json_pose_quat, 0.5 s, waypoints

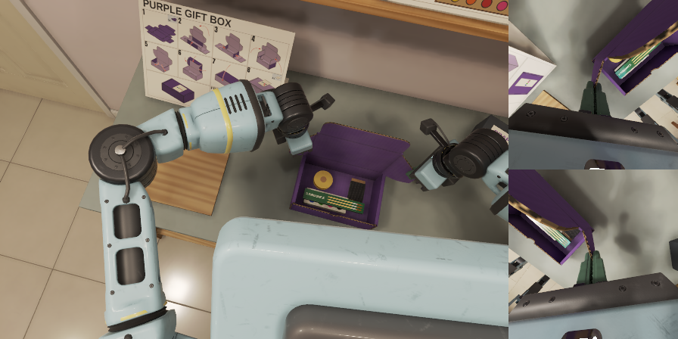R 565 -148 187, 10 14 -98, 84 -53 1, 2. L 562 140 189, 10 -15 -98, -83 -55 -1, 2. Base. Camera 214 151 977, 31 8 -95, 27 -96 0
{"right": {"position": [0.565, -0.148, 0.187], "rotation": [0.036, -0.872, -0.481, -0.079], "gripper": 0.002}, "left": {"position": [0.562, 0.140, 0.189], "rotation": [0.040, 0.878, -0.471, 0.081], "gripper": 0.002}, "base": [0.000, 0.000, 0.000]}

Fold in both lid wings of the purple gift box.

{"right": {"position": [0.539, -0.126, 0.183], "rotation": [0.007, -0.974, -0.195, -0.119], "gripper": 0.000}, "left": {"position": [0.535, 0.116, 0.186], "rotation": [0.009, 0.978, -0.176, 0.116], "gripper": 0.000}}
